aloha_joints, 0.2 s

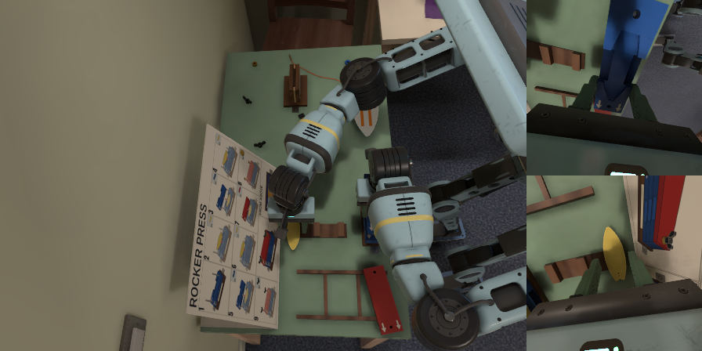R joints 105 2 -78 53 -105 81 -30, 621 19 43, 4 16 -99, 98 -18 1, 46. L joints 117 16 -93 110 -95 95 -6, 411 35 102, 2 12 -99, -98 17 0, 51. Torso joints 357. Base. Camera 617 366 1093, 5 -44 -90, -98 14 -12
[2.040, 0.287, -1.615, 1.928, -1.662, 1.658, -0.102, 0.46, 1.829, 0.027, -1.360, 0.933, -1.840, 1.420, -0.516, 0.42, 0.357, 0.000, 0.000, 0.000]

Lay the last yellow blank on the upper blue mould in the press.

[2.031, 0.288, -1.622, 1.927, -1.673, 1.651, -0.102, 0.37, 1.825, 0.022, -1.361, 0.921, -1.840, 1.416, -0.518, 0.42, 0.357, 0.000, 0.000, 0.000]
